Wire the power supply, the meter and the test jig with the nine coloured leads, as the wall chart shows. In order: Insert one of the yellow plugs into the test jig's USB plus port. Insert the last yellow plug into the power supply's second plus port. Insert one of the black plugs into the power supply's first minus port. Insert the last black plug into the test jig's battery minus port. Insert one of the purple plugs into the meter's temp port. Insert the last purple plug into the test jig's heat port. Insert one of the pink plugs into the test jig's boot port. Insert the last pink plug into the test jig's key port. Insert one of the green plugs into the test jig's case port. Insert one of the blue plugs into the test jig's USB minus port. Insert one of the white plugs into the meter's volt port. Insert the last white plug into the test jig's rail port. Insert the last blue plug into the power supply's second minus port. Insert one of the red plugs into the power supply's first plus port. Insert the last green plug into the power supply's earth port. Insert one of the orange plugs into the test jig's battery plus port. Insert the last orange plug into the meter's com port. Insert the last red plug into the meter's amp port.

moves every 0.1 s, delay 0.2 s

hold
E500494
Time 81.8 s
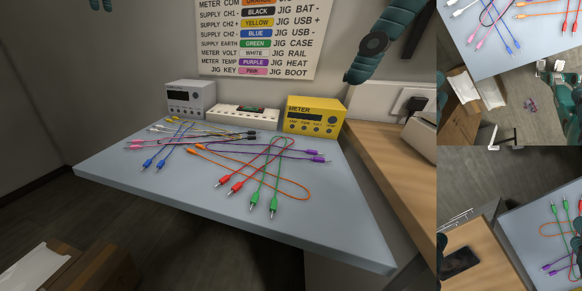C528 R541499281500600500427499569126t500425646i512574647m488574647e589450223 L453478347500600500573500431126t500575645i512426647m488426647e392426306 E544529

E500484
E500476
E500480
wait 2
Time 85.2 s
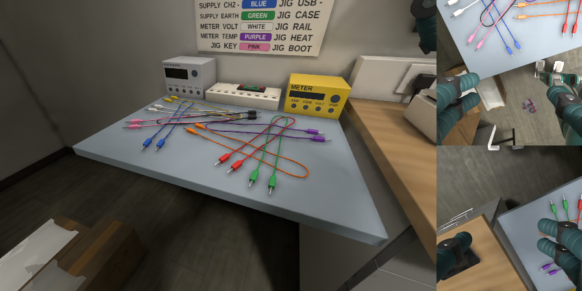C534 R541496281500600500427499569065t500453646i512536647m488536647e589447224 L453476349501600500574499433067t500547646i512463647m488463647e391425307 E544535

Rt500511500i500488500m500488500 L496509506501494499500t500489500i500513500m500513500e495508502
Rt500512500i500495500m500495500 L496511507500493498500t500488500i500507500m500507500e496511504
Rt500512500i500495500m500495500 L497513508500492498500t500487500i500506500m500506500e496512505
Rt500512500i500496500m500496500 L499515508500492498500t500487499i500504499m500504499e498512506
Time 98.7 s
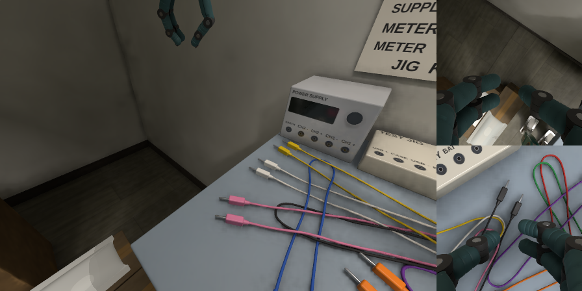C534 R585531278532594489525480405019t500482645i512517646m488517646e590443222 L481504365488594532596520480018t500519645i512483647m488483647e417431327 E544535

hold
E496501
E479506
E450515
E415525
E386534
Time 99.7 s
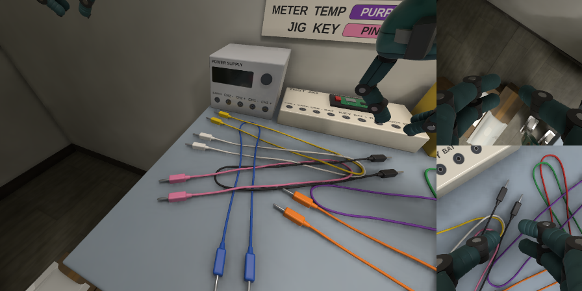C542 R556529312534594504564481425019t500482645i512517646m488517646e585441264 L425501346475594523595520523018t500519645i512483647m488483647e384429285 E518543

E422523
hold
hold
hold
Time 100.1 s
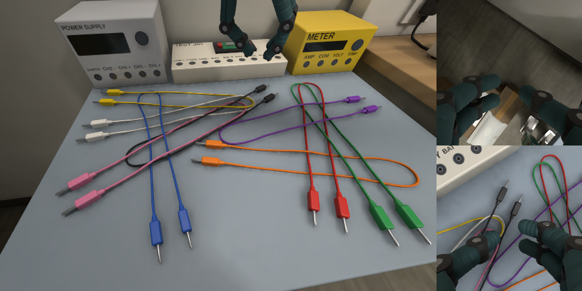C550 R510526333527594520592481465019t500482645i512517646m488517646e559438304 L379499298467594508572520566018t500519645i512483647m488483647e373426225 E489551

hold
hold
hold
hold
R497500500498494502500
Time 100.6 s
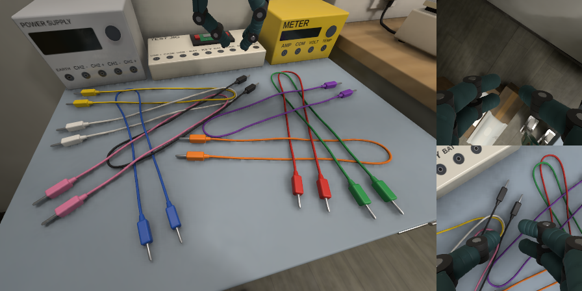C551 R503526333526594522594481472019t500482645i512517646m488517646e554438309 L375498291467594506568520571018t500519645i512483647m488483647e374426217 E485552

R493501499495486504500
R485502498493477506500
R477503497492470508500
R469504496492466510500
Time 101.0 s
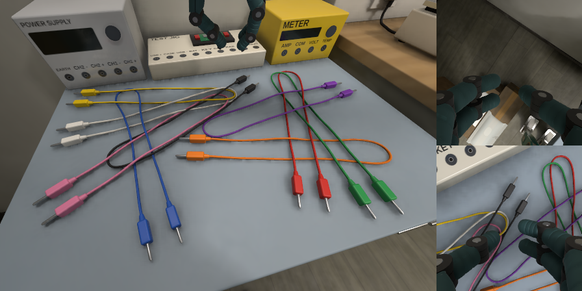C551 R501527333520596520598483486019t500482645i512517646m488517646e556438309 L375498291467594506568520571018t500519645i512483647m488483647e374426217 E485552

R464505495494465511500
R461506495496465511500
R459506495498465511500
R457507494500465512500
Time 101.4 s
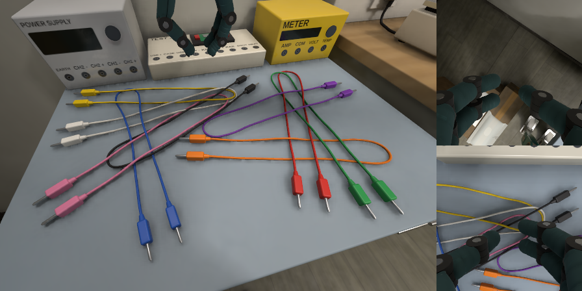C551 R487528331497599514593498536019t500482645i512517646m488517646e558443310 L375498291467594506568520571018t500519645i512483647m488483647e374426217 E485552

R457507494502466513500
R457507494505467513500
R456506494506467514500
R457506494508468514500
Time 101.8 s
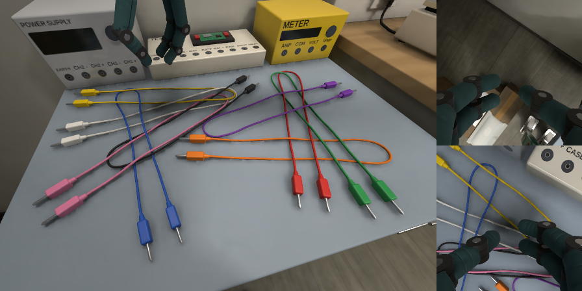C551 R468531328474596508563511577019t500482645i512517646m488517646e554451311 L375498291466594506568520571018t500519645i512483647m488483647e374426217 E485552

R458507495510469515500
R458507494512469515500
R460507494514469516500
R463507495516470517500
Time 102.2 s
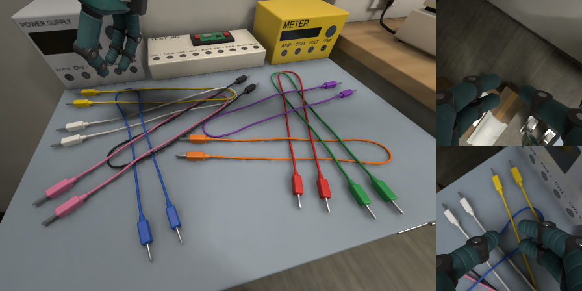C551 R449534325453588502519508598019t500482645i512517646m488517646e549462310 L375498291466594506568520571018t500519645i512483647m488483647e374426217 E485552

R467508496517471517500
R473511496518474517500
R481515498516480514500
R490518499511487509500
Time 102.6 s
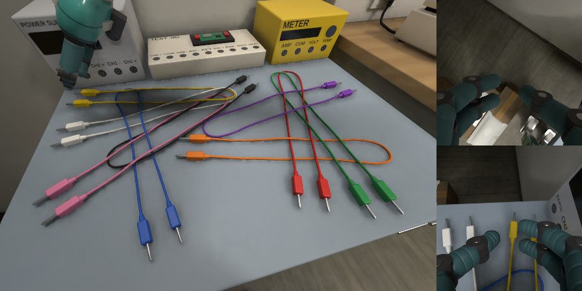C551 R433537323434575495476484596019t500482645i512517646m488517646e543475307 L375498291466594506568520571018t500519645i512483647m488483647e374426217 E485552

R496518499505494505500
R500512499
hold
R500500500
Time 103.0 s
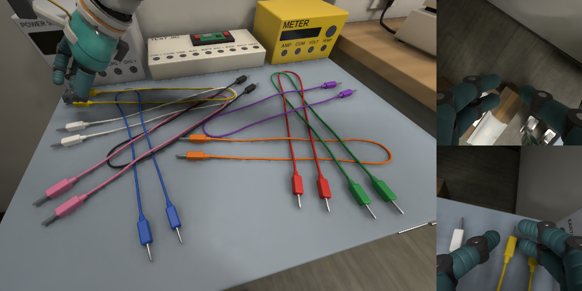C551 R429544322426567493464469588019t500482645i512517646m488517646e542486303 L375498291467594506568520571018t500519645i512483647m488483647e374426217 E485552

R500501500
hold
hold
R499502501
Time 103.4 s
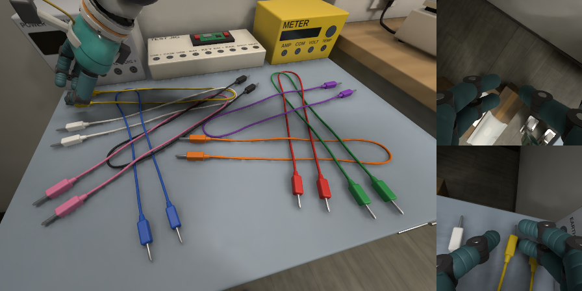C551 R429544322426567493464469588019t500482645i512517646m488517646e542487303 L375498291467594506568520571018t500519645i512483647m488483647e374426217 E485552

R499504502
R500505503
R500505503
R499505503501501500500
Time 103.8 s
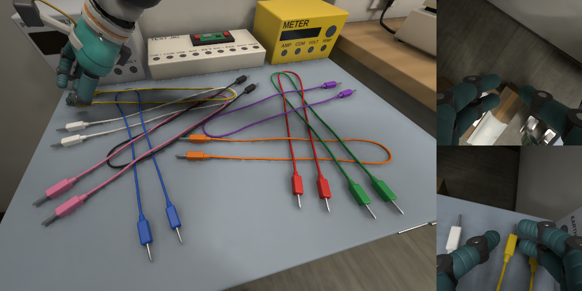C551 R429546323426567493464469588019t500482645i512517646m488517646e541488303 L375498291467594506568520571018t500519645i512483647m488483647e374426217 E485552

R499505503
R500505503
R500505502
R500505501
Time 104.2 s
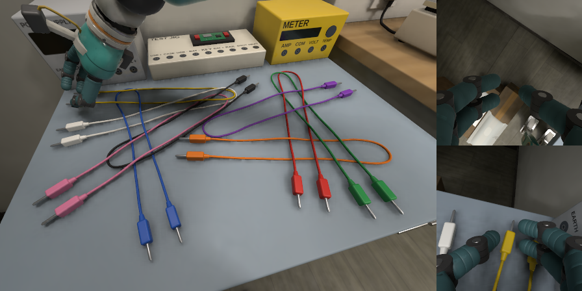C551 R429548324426567495465468588019t500482645i512517646m488517646e540489302 L375498291467594506568520571018t500519645i512483647m488483647e374426217 E485552

R500505500
R500505500
R500505500
R500506500
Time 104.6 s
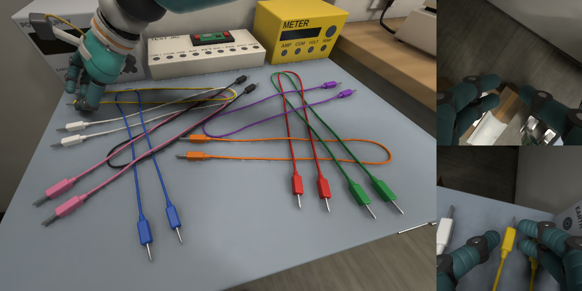C551 R429550325426567495465468588019t500482645i512517646m488517646e540491301 L375498291467594506568520571018t500519645i512483647m488483647e374426217 E485552

R500506500
R500500500
Rt500498501
Rt500497501
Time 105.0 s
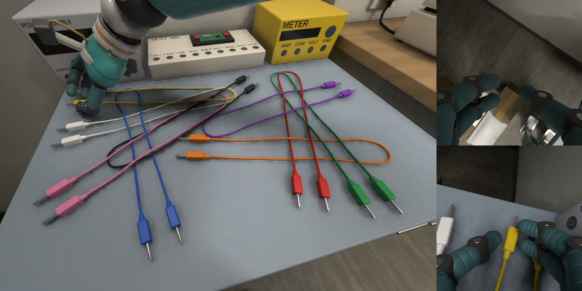C551 R428551324426567494465468588017t500484645i512517646m488517646e539492300 L375498291466594506568520571018t500519645i512483647m488483647e373426217 E485552

R500500501
hold
Rt500498501
Rt500501501i500498500m500498500
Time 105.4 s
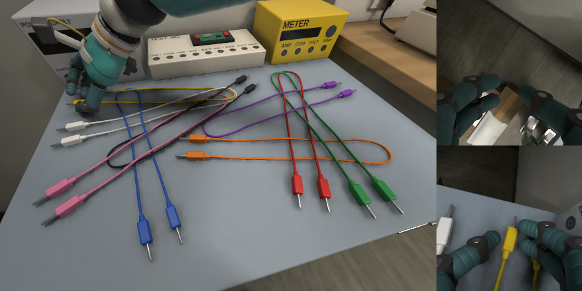C551 R428551325426567495465468588018t500482645i512517646m488517646e539492301 L375498291466594506568520571018t500519645i512483647m488483647e374426217 E485552

R501501501t500504500i500495500m500495500
R501502501t500505500
R500503501t500505500i500495500m500495500
R500503500t500505500i500495500m500495500
Rt500504500i500495500m500495500
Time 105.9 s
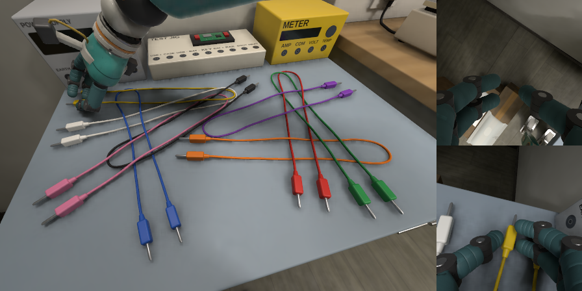C551 R429551325426567495465468588010t500486645i512513647m488513647e539492301 L375498291467594506568520571018t500519645i512483647m488483647e374426217 E485552

Rt500499500i500495500m500500499
Ri500495500m500500499
Rt500504498i500498499m500495498
Rt500517492i500489494m500484494
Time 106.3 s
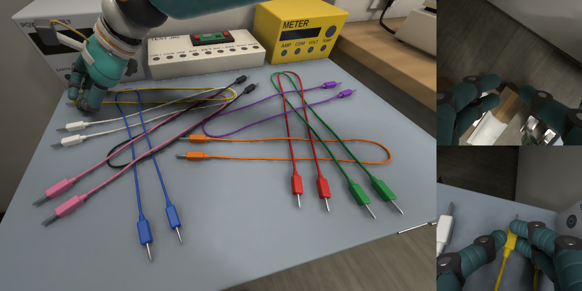C551 R429551325426567495465468588005t500489645i512508647m488513647e539492300 L375498291467594506568520571018t500519645i512483647m488483647e374426217 E485552

R500501501t500527485i500481489m500476489
R500498500t500529481i500480488m500471485
R500495500t500527482m500470484
R499490500t500522486i500489493m500472486
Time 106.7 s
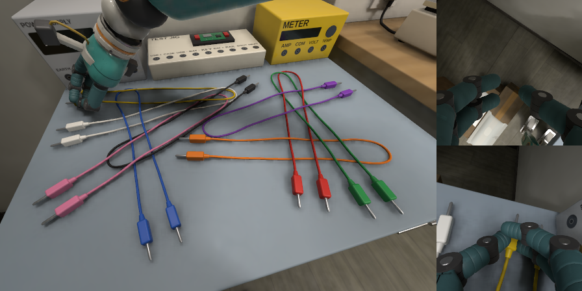C551 R429551325426567495465468588000t500494643i512499642m488513647e539492300 L375498291466594506568520571018t500519645i512483647m488483647e374426217 E485552

R499487500t500516492i500494497m500476489
R500486500t500510496i500498499m500480492
R500486500t500509496i500499499m500482492
R500488500i500498499
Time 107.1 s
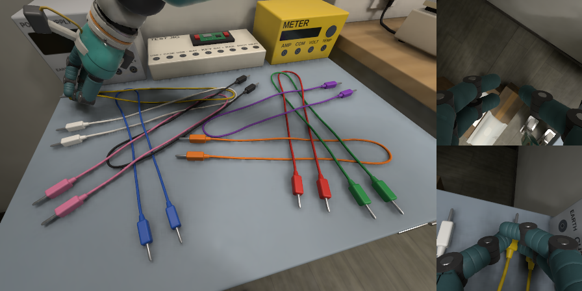C551 R429547325426567495465468588000t500494643i512499642m488513647e540490302 L375498291466594506568520571018t500519645i512483647m488483647e374426217 E485552

R500491500
R500496499
hold
R500500500
